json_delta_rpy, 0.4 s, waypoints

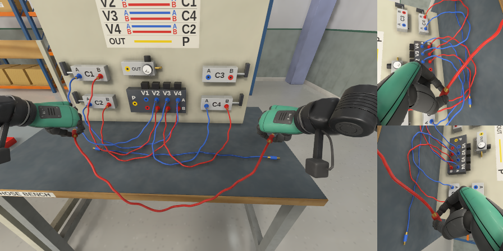R 498 -237 219, 48 -36 -80, 59 80 0, 1, tips 15 36 124, 16 59 125, 7 45 63, -10 43 55, -22 42 51. L 530 351 214, 52 30 -80, -50 86 0, 2, tips 16 -35 124, 16 -57 125, 6 -45 62, -10 -44 56, -22 -42 51. Base. Head 0 28. Camera 134 0 497, 84 0 -54, 0 -100 0

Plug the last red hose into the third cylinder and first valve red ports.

{"right": {"position": {"x": -12.0, "y": 3.4, "z": 54.9}, "rotation": {"roll": 0.5, "pitch": 0.6, "yaw": 17.6}, "thumb": {"thumb_x": 5.8, "thumb_y": 34.4, "thumb_z": -17.8}, "index": {"index_x": 7.2, "index_y": -34.0, "index_z": -19.0}, "middle": {"middle_x": -0.1, "middle_y": -0.2, "middle_z": -0.4}, "ring": {"ring_x": -0.1, "ring_y": 0.3, "ring_z": -0.3}, "little": {"little_x": 0.5, "little_y": -0.3, "little_z": 0.4}}, "left": {"position": {"x": -7.5, "y": -61.2, "z": 46.3}, "rotation": {"roll": -0.3, "pitch": 0.6, "yaw": -17.1}, "grip": 0.00, "thumb": {"thumb_x": 4.9, "thumb_y": -35.5, "thumb_z": -17.8}, "index": {"index_x": 8.0, "index_y": 33.9, "index_z": -19.9}, "middle": {"middle_x": 0.0, "middle_y": 0.0, "middle_z": -0.1}, "ring": {"ring_x": -0.1, "ring_y": -0.2, "ring_z": -0.2}, "little": {"little_x": 0.3, "little_y": 0.0, "little_z": 0.2}}}
